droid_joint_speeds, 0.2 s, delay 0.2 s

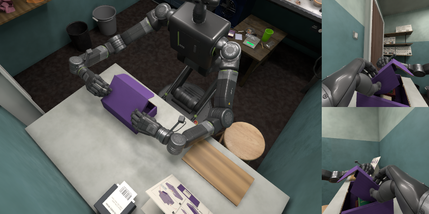R joints 69 27 -31 59 128 -80 -33, 586 -111 983, -35 80 -49, 52 60 61, 21, tips 16 32 123, 21 69 125, 4 68 125, -12 64 121, -27 66 109. L joints 66 30 -33 67 128 -72 -30, 580 97 984, -30 -82 -49, -55 57 -61, 22, tips 15 -31 124, 21 -69 125, 4 -68 125, -12 -63 121, -28 -65 109. Torso joints 190. Base. Camera 865 449 1804, -39 -32 -86, -67 74 2

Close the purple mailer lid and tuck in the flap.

[0.00, 0.00, 0.00, 0.00, 0.00, 0.00, 0.00, 0.95, 0.000, 0.000, 0.000, 0.001, -0.005, 0.002, 0.000, 0.000, 0.000, 0.000, 0.000, 0.000, 0.000, 0.000, 0.000, 0.03, 0.05, 0.04, -0.04, 0.03, -0.08, 0.01, 0.73, 0.000, 0.006, 0.000, 0.000, -0.008, 0.000, 0.000, -0.010, 0.000, 0.000, -0.005, 0.001, -0.001, -0.005, 0.000, 0.000, 0.000, 0.000, 0.00]
